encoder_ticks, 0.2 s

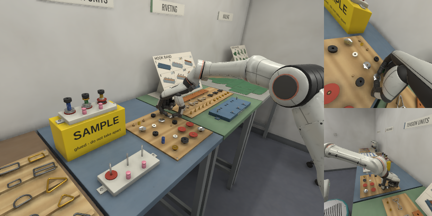R joints 43 37 66 15 63 -77, 673 -417 4, 0 0 -100, 100 5 0, 12, tips 24 41 155, 25 86 156, 9 62 102, -14 57 91, -30 56 82. Torso joints 334. Camera 369 363 441, 37 -83 -42, -90 -43 5
2535,2474,2800,2224,2761,1173,12,24,41,155,25,86,156,9,62,102,-14,57,91,-30,56,82,334

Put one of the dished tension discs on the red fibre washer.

2536,2468,2787,2212,2780,1178,0,24,46,153,25,83,155,9,62,97,-14,57,87,-29,57,78,334
